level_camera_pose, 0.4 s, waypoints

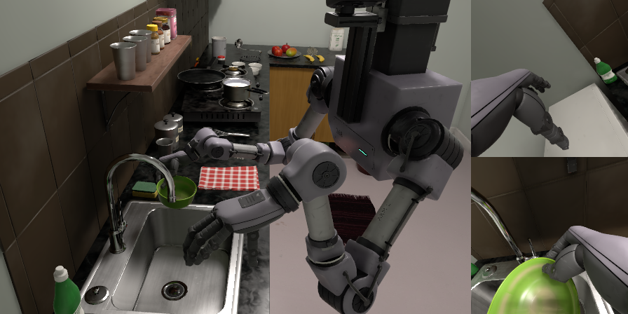R -236 746 1174, -26 67 -70, -94 -2 34, 0, tips 15 39 124, 21 50 125, 5 49 123, -11 46 122, -28 48 110. L -13 482 537, -28 94 -19, 94 30 15, 96, tips 15 12 123, 26 -105 124, 5 -106 125, -16 -106 122, -40 -102 103. Base. Camera 1762, 1 47 88, 100 -2 0
R441687543474567430406498534000t500500500i500500500m500500500r500500500l500500500 L497620384472594481594530515096t500500500i500500500m500500500r500500500l500500500 B500500500

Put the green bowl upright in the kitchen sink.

R453704509502573432400498495000t506533483i497471483m500491494r500497498 L497620384472594481594531515096
